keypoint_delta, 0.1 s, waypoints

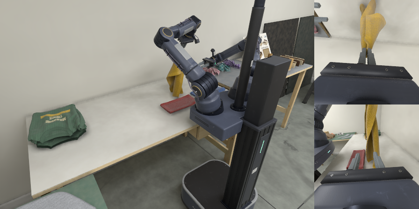R 339 545 1556, -83 12 -54, -55 0 84, 40. L 168 377 1453, -29 85 44, -84 0 -54, 5. Base. Camera 1589, -1 50 87, 100 3 0

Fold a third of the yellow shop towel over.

R499509484501502501501502501 L514513479506502498498502493 B500500500
